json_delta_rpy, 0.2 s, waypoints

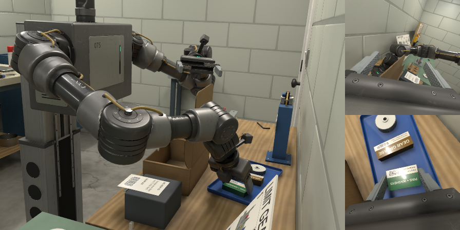R 601 -49 24, 20 53 -82, 94 -34 0, 74. L 445 20 342, 39 -92 -7, -92 -39 6, 110. Base. Camera 708 -949 482, -32 91 -27, 94 35 4

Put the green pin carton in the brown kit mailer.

{"right": {"position": {"x": 0.2, "y": -1.0, "z": 14.8}, "grip": 0.65}, "left": {"position": {"x": 4.1, "y": 9.9, "z": -3.7}, "rotation": {"roll": 2.0, "pitch": 1.0, "yaw": 0.5}, "grip": 0.97}, "base": {"forward": -0.1, "left": 0.0, "turn_left": 0.0}}
